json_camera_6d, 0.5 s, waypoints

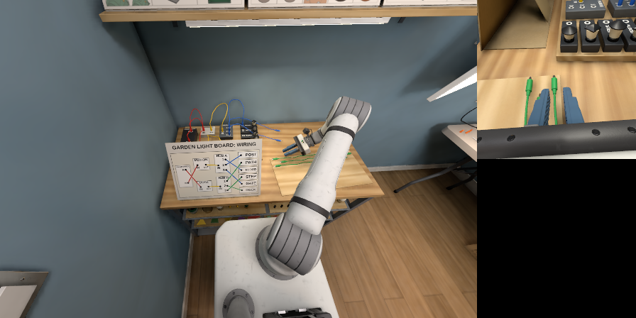R 271 -38 917, -83 43 35, -16 -80 58, 19. Base. Camera 772, 0 -59 -80
{"arm": {"position": [0.271, -0.038, 0.917], "rotation": [-0.526, -0.431, -0.733, -0.162, -0.796, 0.584], "gripper": 0.019}, "base": [0.000, 0.000, 0.000]}

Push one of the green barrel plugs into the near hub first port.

{"arm": {"position": [0.229, -0.007, 0.938], "rotation": [-0.527, -0.433, -0.731, -0.155, -0.797, 0.584], "gripper": 0.019}, "base": [0.000, 0.000, 0.000]}
